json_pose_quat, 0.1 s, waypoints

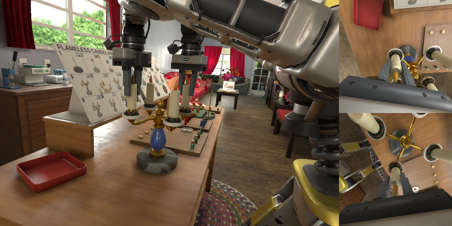R 371 -88 252, 0 0 -100, 99 -15 0, 27. L 499 53 253, 0 0 -100, -25 -97 0, 27. Base. Camera 185 566 340, 34 -91 -24, -93 -36 7
{"right": {"position": [0.371, -0.088, 0.252], "rotation": [0.000, 0.759, 0.651, -0.001], "gripper": 0.027}, "left": {"position": [0.499, 0.053, 0.253], "rotation": [0.000, 0.992, -0.126, 0.000], "gripper": 0.027}, "base": [0.000, 0.000, 0.000]}

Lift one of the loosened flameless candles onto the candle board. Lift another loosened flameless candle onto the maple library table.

{"right": {"position": [0.371, -0.087, 0.253], "rotation": [0.001, 0.403, 0.915, 0.002], "gripper": 0.000}, "left": {"position": [0.499, 0.053, 0.252], "rotation": [0.000, 0.949, 0.314, 0.000], "gripper": 0.000}}
